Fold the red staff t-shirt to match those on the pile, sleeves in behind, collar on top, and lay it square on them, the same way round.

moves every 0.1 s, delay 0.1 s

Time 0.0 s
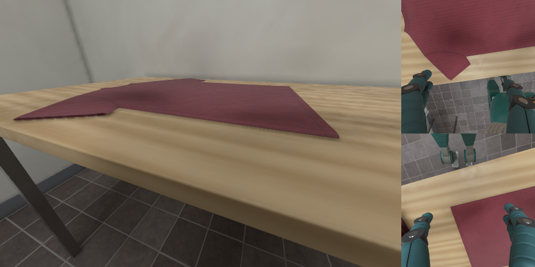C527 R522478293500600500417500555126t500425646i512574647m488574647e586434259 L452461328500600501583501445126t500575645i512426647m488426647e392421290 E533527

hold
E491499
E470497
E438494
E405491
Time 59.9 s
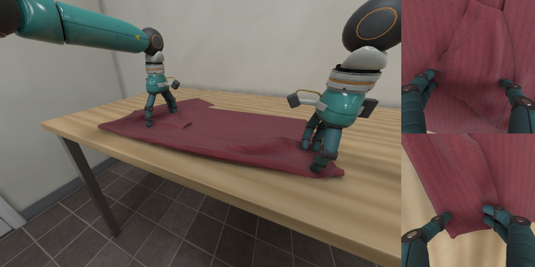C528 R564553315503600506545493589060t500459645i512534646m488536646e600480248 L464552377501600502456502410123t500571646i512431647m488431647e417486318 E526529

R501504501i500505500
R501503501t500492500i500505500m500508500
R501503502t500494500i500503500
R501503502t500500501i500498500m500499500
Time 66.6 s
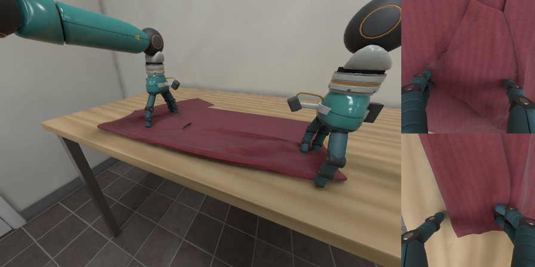C528 R561553308499600498543502590095t500447646i512558646m488559646e601482247 L464552377501600502456502410126t500575645i512426647m488426647e417486318 E526529

R499504497t500496500i500509499m500504500
R499504497t500492500i500511498m500507500
R500503497i500507499e501498501 Lt500499501
R500503497t500494500i500506499m500504500e501498500
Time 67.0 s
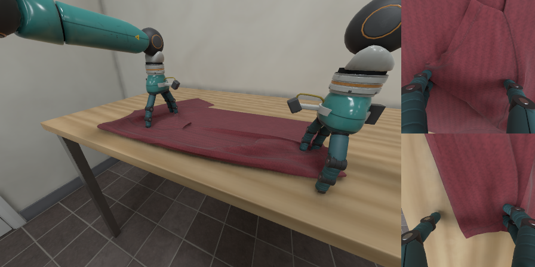C528 R560553307499600498544502590114t500439646i512571645m488568645e602482247 L464552377501600502456502410126t500575645i512426647m488426647e417486318 E526529

R499503497t500494499i500505499m500503500
R499503497499501500500t500495500i500503500
R499503497t500494500i500503500m500503501 Li500500499
R499503497i500501501m500501501
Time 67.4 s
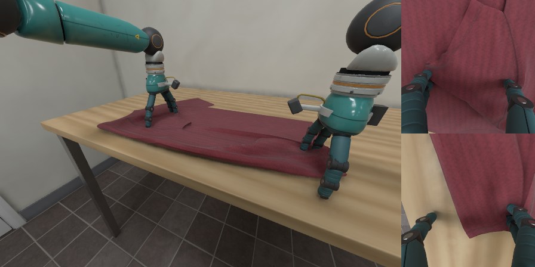C528 R560553305499600498544502590126t500432645i512577644m488574645e602481247 L464552377501600502456502410126t500575646i512426647m488426647e417486318 E526529

R499502497t500495500i500501501m500501502 Lt500499500
R499502497
Ri500498502m500498502
R500503498i500496502m500496502
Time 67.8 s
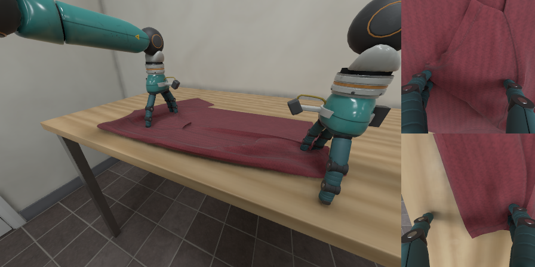C528 R559553304500600499544502590126t500425646i512581644m488579645e603481246 L464552377501600501456502410126t500575645i512426646m488426647e417486318 E526529

Ri500494503m500495502
Ri500493503m500494502
Ri500493503m500493503
R500503499i500492503m500493503 Li500501501
Ri500492503m500492503
Ri500492503
Ri500493502m500492502 Lt500498501
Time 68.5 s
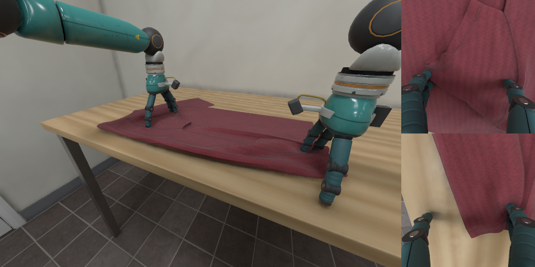C529 R559553304500600499544501590126t500425646i512576646m488577646e603481246 L464552377501600501456502410126t500575645i512426646m488426647e417486318 E526529

Ri500493502
Ri500493502
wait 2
R500501498
R500499498
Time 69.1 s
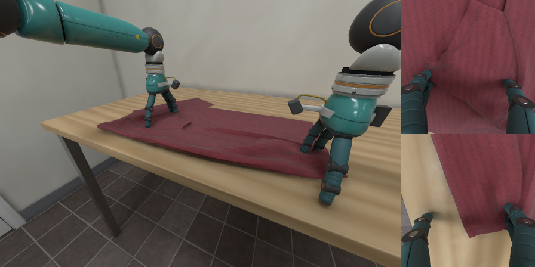C528 R559553304500600499544501590126t500425646i512573647m488573647e603481246 L464552377501600501456502410126t500575646i512426647m488426647e417486318 E526529

R500495499
R499491500498500501500i500497501m500498501
R499487500i500499500
R500486499499500501500i500504499m500503499
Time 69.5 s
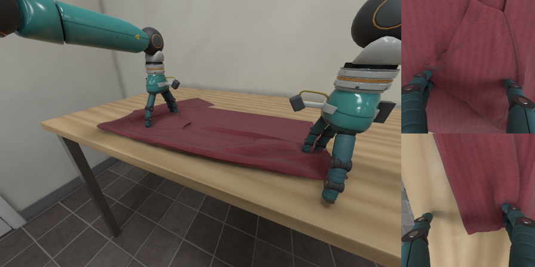C529 R559551304499600498544503590126t500425646i512569648m488570648e603480246 L464552377501600501456502410126t500575646i512426647m488426647e417486318 E526529

R499489498m500504499 Lt500498500
R498493497499500500500i500504499
R497497495i500502499
R495499492
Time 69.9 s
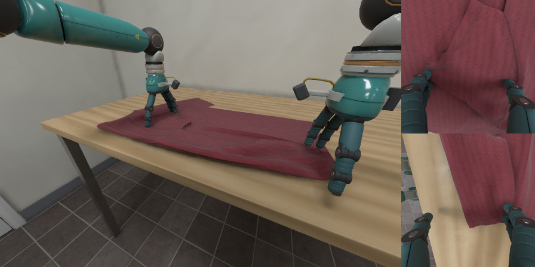C529 R559546303498600497544504590126t500425646i512573647m488573647e604477246 L464552377501600502456502410126t500575645i512426647m488426647e417486318 E526529

R493500487 Lt500498501
R491500484
R490500482
R489500482e504497496
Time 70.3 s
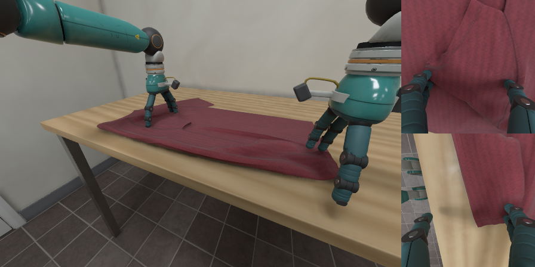C529 R556545298499600497544504590126t500425646i512574647m488574647e605477244 L464552377501600502456502410126t500575645i512426647m488426647e417486318 E526529

R490500482499500501500
R491500484
R493501487
R495501491 Lt500498502
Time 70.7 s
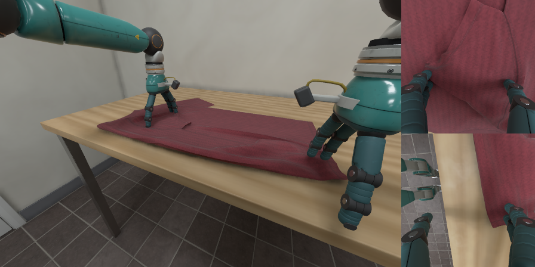C529 R552545290498600496544504590126t500425646i512574647m488574647e607477243 L464552377501600502456502410126t500575645i512426647m488426647e417486318 E526529

R497505494
R498509497
R499511499
R499511499
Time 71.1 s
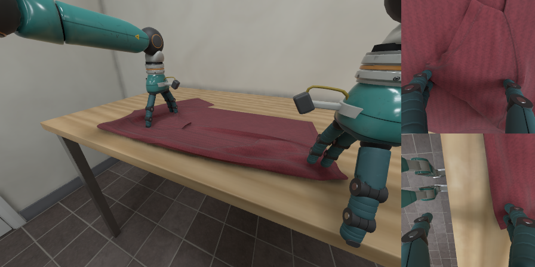C529 R550547288498600496544505590126t500425646i512574647m488574647e607478242 L464552377501600501456502410126t500575646i512426647m488426647e417486318 E526529

R499509499 Lt500499500
R499506500
R500503501 Li500500499
Lt500499500
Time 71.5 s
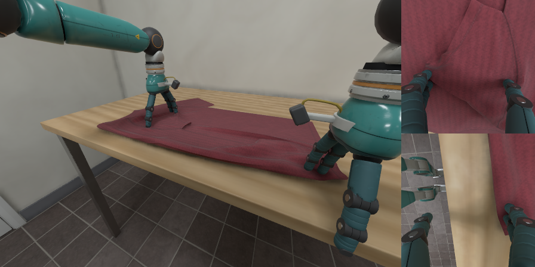C529 R550551287498600496544505590126t500425646i512574647m488574647e607480242 L464552377501600501456501410126t500575646i512426647m488426647e417486318 E526529

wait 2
Li500500501
R500501500
R500502500 Lt500499500
R500503500
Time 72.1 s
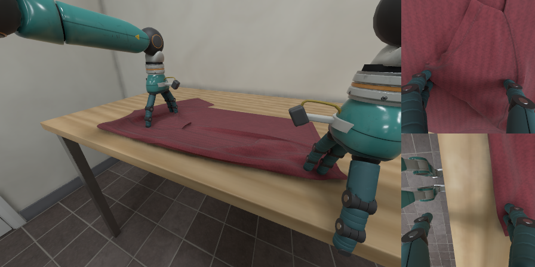C529 R550551287498600496544505590126t500425646i512574647m488574647e607480242 L464552377501600501456502410126t500575646i512426646m488426647e417486318 E526529

hold
R500502500
R500502500
R500502500
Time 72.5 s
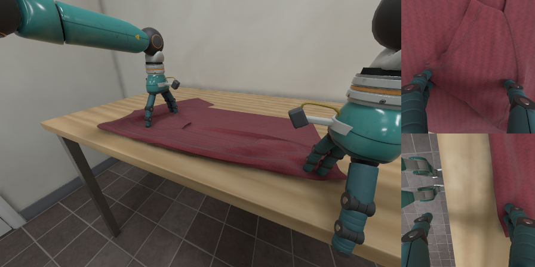C529 R550552287498600496544505590126t500425646i512574646m488574647e607481242 L464552377501600502456502410126t500575645i512426647m488426647e417486318 E526529

R500502500
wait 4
Lt500498501
hold
Ri500500501m500499500
hold
R500502500
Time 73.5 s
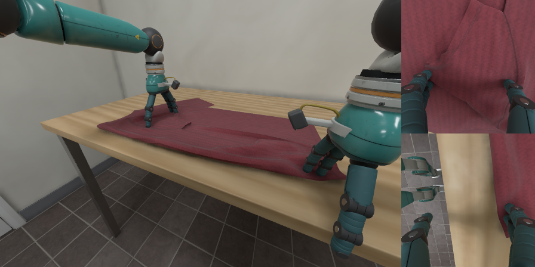C528 R550552287498600497544504590126t500425646i512574646m488574647e607481242 L464552377501600502456502410126t500575645i512426647m488426647e417486318 E526529

R499502499i500499500 Lt500499501
R498501497
R498501495 Lt500498501
R497501493
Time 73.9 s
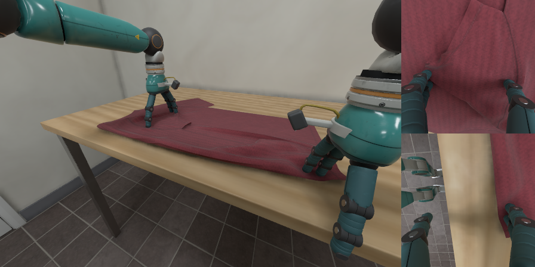C529 R549552287498600497544504590126t500425646i512575646m488575646e607481242 L464552377501600502456502410126t500575646i512426647m488426647e417486318 E526529

R497501492
R496501491i500498501m500498501
R496502492i500497501
R496501492
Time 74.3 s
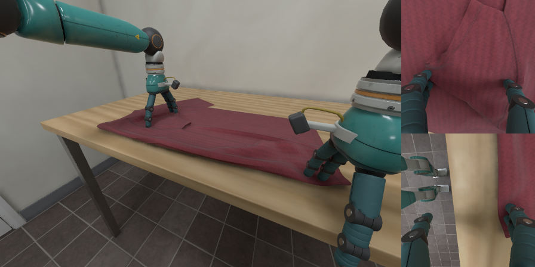C529 R548553284498600497544504590126t500425646i512575646m488575646e607481241 L464552377501600501456502410126t500575646i512426647m488426647e417486318 E526529

R496501491
R496502491i500497501m500497501 Li500500499
R496502492i500497501
R496501492
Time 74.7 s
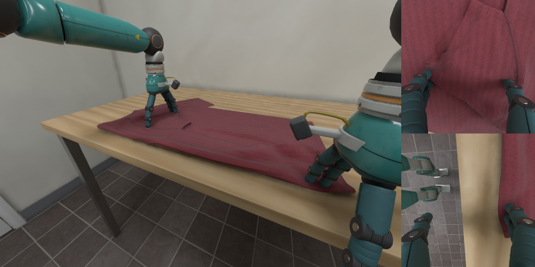C529 R546553280498600497544504590126t500425646i512575646m488575646e608482241 L464552377501600501456502410126t500575646i512426647m488426647e417486318 E526529

R495501491
R496501492i500497501
R496501493 Li500501501
R497502494
